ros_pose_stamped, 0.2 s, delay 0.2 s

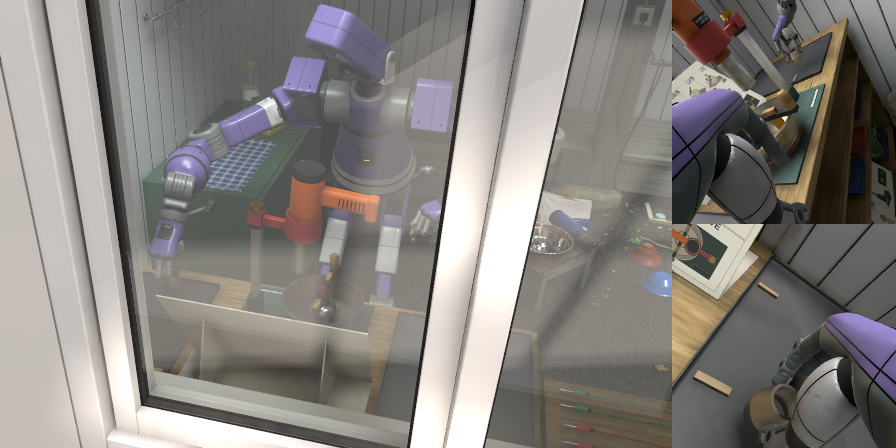R 665 -364 81, 0 0 -100, 100 -4 0, 35, tips 15 21 125, 24 71 126, 7 71 125, -10 42 58. L 428 224 159, 13 -22 -97, -49 83 -26, 23, tips 15 -20 124, 15 -73 125, 7 -44 74, -10 -40 66. Base. Camera 1942 296 1087, -84 -17 -51, -22 97 5
right_pose: {position: {x: 0.6648, y: -0.3644, z: 0.0809}, orientation: {x: 0.722, y: 0.692, z: 0.001, w: 0.001}}
right_gripper: {position: 0.0346}
right_thumb: {thumb_x: 0.0151, thumb_y: 0.0215, thumb_z: 0.1247}
right_index: {index_x: 0.0235, index_y: 0.0711, index_z: 0.1256}
right_middle: {middle_x: 0.0066, middle_y: 0.0711, middle_z: 0.1253}
right_ring: {ring_x: -0.0101, ring_y: 0.0416, ring_z: 0.0578}
left_pose: {position: {x: 0.4284, y: 0.2242, z: 0.1586}, orientation: {x: -0.258, y: 0.957, z: -0.126, w: 0.033}}
left_gripper: {position: 0.0235}
left_thumb: {thumb_x: 0.0152, thumb_y: -0.0199, thumb_z: 0.1242}
left_index: {index_x: 0.0153, index_y: -0.0731, index_z: 0.1254}
left_middle: {middle_x: 0.0066, middle_y: -0.0437, middle_z: 0.0744}
left_ring: {ring_x: -0.0100, ring_y: -0.0401, ring_z: 0.0662}
base: {forward: 0.0000, left: 0.0000, turn_left: 0.000}

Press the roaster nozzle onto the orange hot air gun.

right_pose: {position: {x: 0.6655, y: -0.3651, z: 0.0853}, orientation: {x: 0.722, y: 0.692, z: 0.001, w: 0.001}}
right_gripper: {position: 0.0196}
right_thumb: {thumb_x: 0.0160, thumb_y: 0.0333, thumb_z: 0.1227}
right_index: {index_x: 0.0228, index_y: 0.0649, index_z: 0.1245}
right_middle: {middle_x: 0.0064, middle_y: 0.0659, middle_z: 0.1241}
right_ring: {ring_x: -0.0101, ring_y: 0.0420, ring_z: 0.0569}
left_pose: {position: {x: 0.4286, y: 0.2242, z: 0.1587}, orientation: {x: -0.258, y: 0.957, z: -0.126, w: 0.033}}
left_gripper: {position: 0.0245}
left_thumb: {thumb_x: 0.0151, thumb_y: -0.0184, thumb_z: 0.1247}
left_index: {index_x: 0.0153, index_y: -0.0755, index_z: 0.1259}
left_middle: {middle_x: 0.0061, middle_y: -0.0438, middle_z: 0.0764}
left_ring: {ring_x: -0.0100, ring_y: -0.0401, ring_z: 0.0663}
